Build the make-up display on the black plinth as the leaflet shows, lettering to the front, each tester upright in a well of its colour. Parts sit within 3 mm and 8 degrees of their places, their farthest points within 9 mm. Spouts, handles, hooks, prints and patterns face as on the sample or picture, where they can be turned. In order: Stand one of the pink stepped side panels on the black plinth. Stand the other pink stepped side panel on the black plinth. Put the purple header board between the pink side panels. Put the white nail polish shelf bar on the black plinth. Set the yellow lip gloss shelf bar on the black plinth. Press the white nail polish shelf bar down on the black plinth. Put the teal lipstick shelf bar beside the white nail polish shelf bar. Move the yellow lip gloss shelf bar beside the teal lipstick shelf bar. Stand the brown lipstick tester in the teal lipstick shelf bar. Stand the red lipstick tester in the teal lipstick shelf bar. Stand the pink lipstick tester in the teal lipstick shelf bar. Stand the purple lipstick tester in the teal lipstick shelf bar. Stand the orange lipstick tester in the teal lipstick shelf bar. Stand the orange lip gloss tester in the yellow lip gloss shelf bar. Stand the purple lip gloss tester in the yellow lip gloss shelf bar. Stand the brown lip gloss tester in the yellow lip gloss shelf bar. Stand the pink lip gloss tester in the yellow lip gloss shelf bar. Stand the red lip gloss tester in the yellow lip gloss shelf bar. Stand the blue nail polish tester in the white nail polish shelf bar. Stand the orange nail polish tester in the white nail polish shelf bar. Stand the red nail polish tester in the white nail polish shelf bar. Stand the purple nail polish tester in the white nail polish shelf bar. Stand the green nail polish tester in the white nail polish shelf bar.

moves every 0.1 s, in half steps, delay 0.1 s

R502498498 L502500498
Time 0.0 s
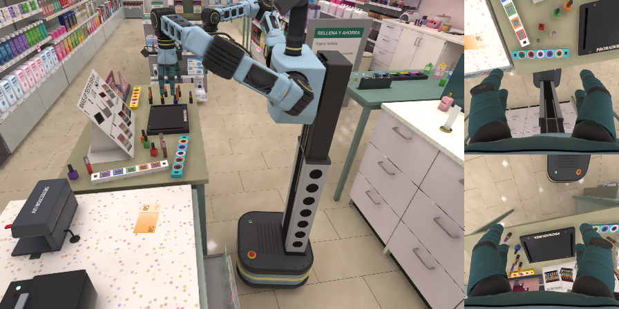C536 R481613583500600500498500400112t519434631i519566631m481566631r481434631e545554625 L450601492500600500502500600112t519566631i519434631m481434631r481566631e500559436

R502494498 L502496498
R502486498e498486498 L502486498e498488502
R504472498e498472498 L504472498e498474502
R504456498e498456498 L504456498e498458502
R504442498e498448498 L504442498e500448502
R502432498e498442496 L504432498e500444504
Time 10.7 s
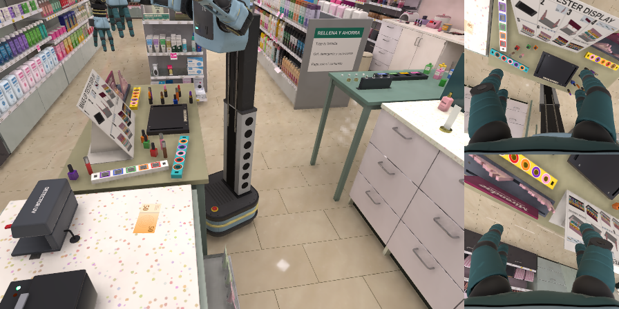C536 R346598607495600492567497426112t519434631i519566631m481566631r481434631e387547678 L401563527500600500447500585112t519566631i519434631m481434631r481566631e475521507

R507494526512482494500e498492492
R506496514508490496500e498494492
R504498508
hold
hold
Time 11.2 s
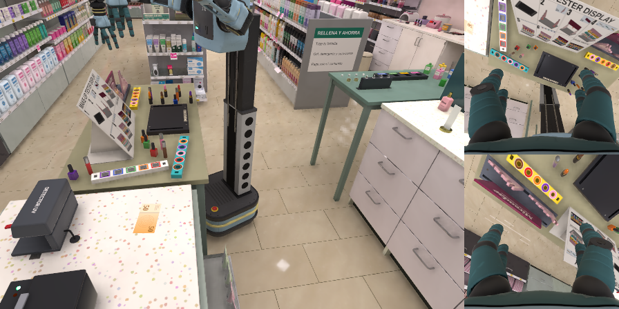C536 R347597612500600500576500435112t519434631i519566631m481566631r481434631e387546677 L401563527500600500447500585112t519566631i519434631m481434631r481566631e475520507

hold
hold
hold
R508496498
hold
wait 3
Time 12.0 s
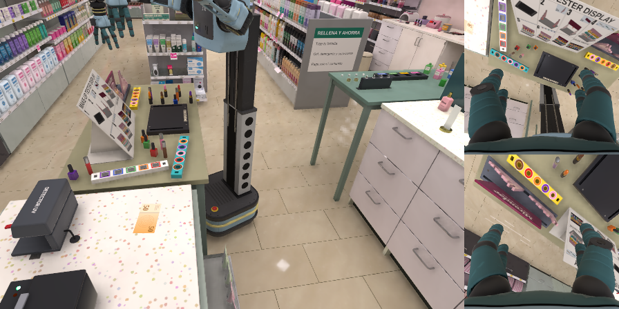C536 R347597612500600500576500435112t519434631i519566631m481566631r481434631e387546677 L401563527500600500447500585112t519566631i519434631m481434631r481566631e475520507

R504502500500498500500t500509500i500491500m500491500r500509500
R504506500500496500500t500512500i500488500m500488500r500512500
R504512500500492500500t500511500i500489500m500489500r500511500
R504518500500490500500t500511499i500489499m500489499r500511499
R504526500500486500500t500511500i500489500m500489500r500511500
R504532500500484500500t500511500i500489500m500489500r500511500
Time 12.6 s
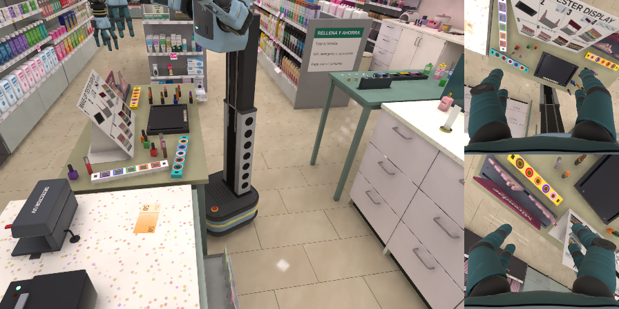C536 R347599612501600500579500439086t519449631i519552631m481552631r481448631e387546677 L401563527500600500447500585112t519566631i519434631m481434631r481566631e475520507

R504536500500482500500t500512500i500488500m500488500r500512500
R504542500498480500500t500512500i500489500m500489500r500511500
R504544500498478500500t500512500i500489500m500489500r500511500
R504546500500476500500t500512500i500488500m500488500r500512500
R504546500500476502500t500512500i500488500m500488500r500512500
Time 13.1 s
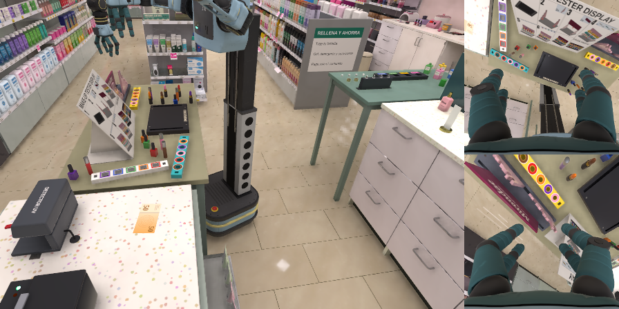C536 R347608612501600500587499450053t519467631i519536631m481536631r481464631e387549678 L401563527500600500447500585112t519566631i519434631m481434631r481566631e475520507

R504546500500476502500t500512500i500488500m500488500r500512500
R504546500500476502500t500505500i500488500m500488500r500512500
R504546500500476500500t500505500i500494500m500494500r500506500
R504546500500476500500i500494500m500494500r500506500
R504546500500476500500t500509498i500490497m500490497r500510497
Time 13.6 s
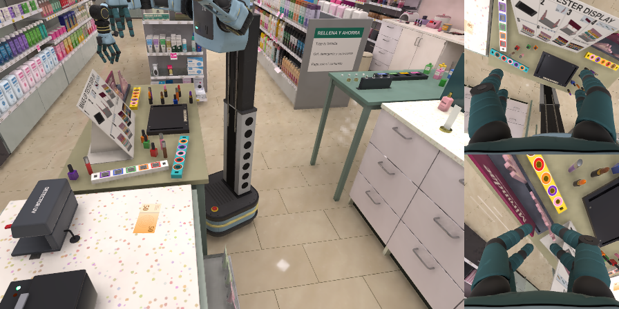C536 R347618612501600500594500466026t519480631i519521631m481521631r481479631e386552677 L401563527500600500447500585112t519566631i519434631m481434631r481566631e475520507

R504546500498476500500t500501499i500498499m500498499r500502499e498510490
R504546500498476500500t500499500
R504546500500476500500t500497501i500503501m500503501r500497501
R504546500500476502500
R504546500500478502500
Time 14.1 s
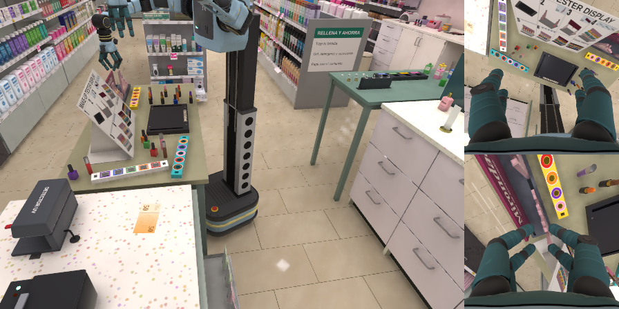C536 R347627612501600500598499482021t519482631i519518631m481518631r481482631e386555676 L401563527500600500447500585112t519566631i519434631m481434631r481566631e475520507

R506546500500478500500
R504546500500476500500
R504546500500476500500
R504544500498476502500
R504544500498478502500
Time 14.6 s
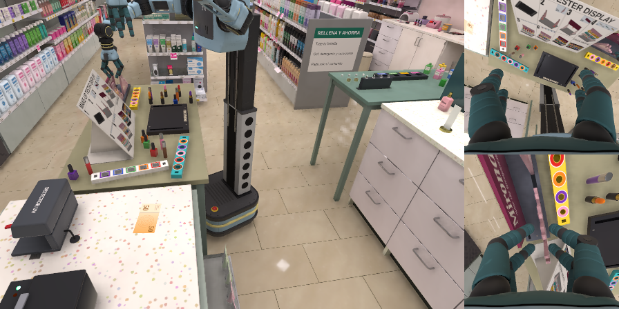C536 R347637612501600500600499499021t519482631i519519631m481519631r481481631e385558675 L401563527500600500447500585112t519566631i519434631m481434631r481566631e475520507

R504540500500478502500
R504538500500480500500
R504532500500484500500
R504526500500486500500
R502518500
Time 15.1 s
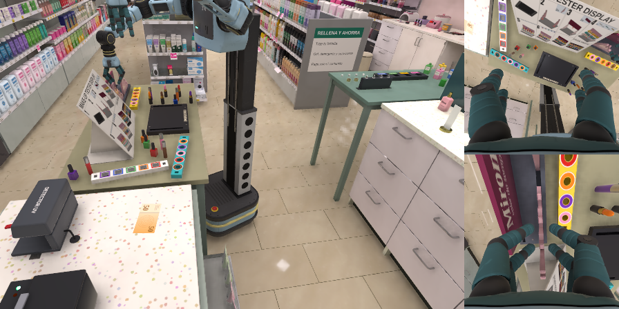C536 R347646612501600500599499513021t519482631i519519631m481519631r481481631e385562673 L401563527500600500447500585112t519566631i519434631m481434631r481566631e475520507

R504514500500492500500
R504508500
hold
hold
hold
R502514500500500502500
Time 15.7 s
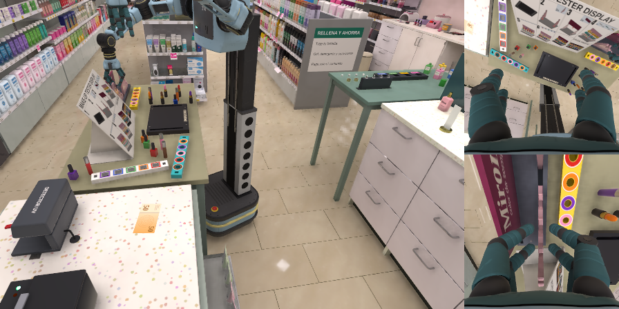C536 R347648612501600500598499518021t519482631i519519631m481519631r481481631e385563672 L401563527500600500447500585112t519566631i519434631m481434631r481566631e475520507

R502534500e495506482
R502558500e495520474
R502572500
R504570498
R504560500
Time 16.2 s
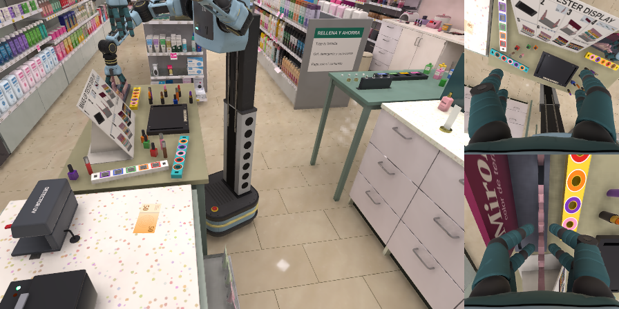C536 R347658612500600500598499518021t519482631i519519631m481519631r481481631e385566669 L401563527500600500447500585112t519566631i519434631m481434631r481566631e475521507

R504540500
R504524500t500505500i500495500m500495500r500505500
R504512500
Rt500505500i500495500m500495500r500505500
R502502500t500505500i500495500m500495500r500505500
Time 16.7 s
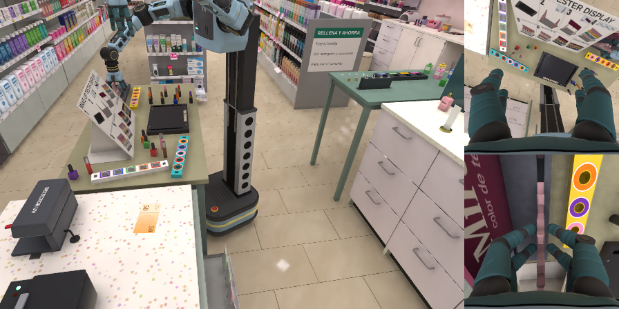C536 R347665612500600500598500517014t519486631i519515631m481515631r481485631e385570666 L401563527500600500447500585112t519566631i519434631m481434631r481566631e475521507

Rt500505500i500495500m500495500r500505500
Rt500505500i500495500m500495500r500505500
Rt500500499i500499500m500499500r500505500
Rt500512495i500482492m500483492r500517492
Rt500523486i500466478m500467478r500532478
